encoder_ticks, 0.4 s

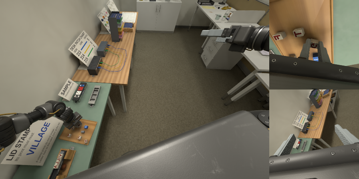R joints 58 118 -45 142 -25 -8 -40, 419 -453 639, 91 18 -36, 4 -93 -37, 110. L joints 60 29 -104 63 -52 -11 -19, 510 306 31, 0 0 -100, 61 -79 0, 21. Torso joints 917. Camera 121 -23 844, 57 -19 -80, -32 -95 0
2710,3393,1532,3666,1767,1952,1592,110,2726,2380,865,2769,1452,1919,1835,21,917

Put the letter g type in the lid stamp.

2712,3395,1531,3670,1767,1950,1593,110,2711,2496,924,3007,1474,1731,1956,17,918
